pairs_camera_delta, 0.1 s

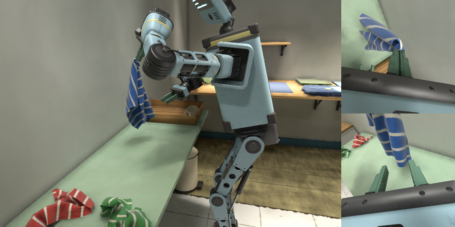R -28 -70 1308, -79 52 -31, -48 -24 84, 45. L -150 -260 1141, -48 72 50, -54 -70 48, 2. Base. Camera 548, -3 -95 -32

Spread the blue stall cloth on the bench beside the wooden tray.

R: position x=+1 y=+3 z=-10 rotation rx=-1.1 ry=-0.1 rz=+1.9 | L: position x=+0 y=+0 z=+2 rotation rx=+0.9 ry=-0.9 rz=-0.5 grip=-2 | base forward=+0 left=+0 turn_left=+0.0
